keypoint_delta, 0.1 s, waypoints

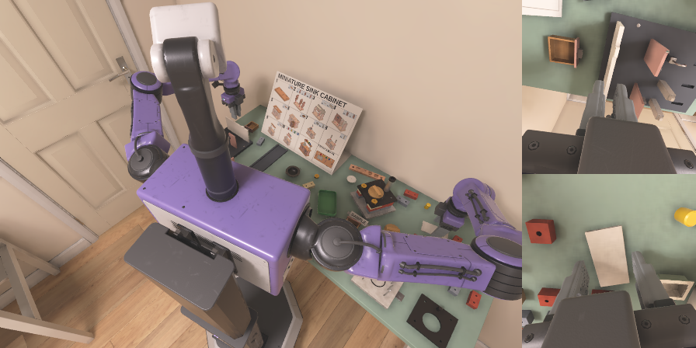R 579 850 417, 0 100 0, 51 0 86, 55. L -152 736 943, 0 100 0, -67 0 -74, 14. Base. Camera 865, -4 78 63, 100 5 0

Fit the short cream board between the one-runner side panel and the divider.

R500515499500501503500499504 L499499501 B500500500
